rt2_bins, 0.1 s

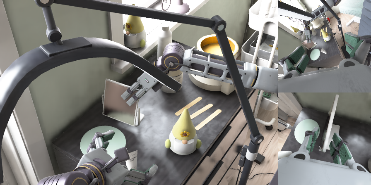R 776 -204 138, 52 33 -79, 14 -94 -30, 45. L 486 174 402, 8 -85 -51, -98 4 -22, 112. Camera 161 559 1064, 44 -58 -68, -80 -59 -2

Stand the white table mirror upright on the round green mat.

0 128 128 128 128 128 128 244 128 128 128 128 128 128 0
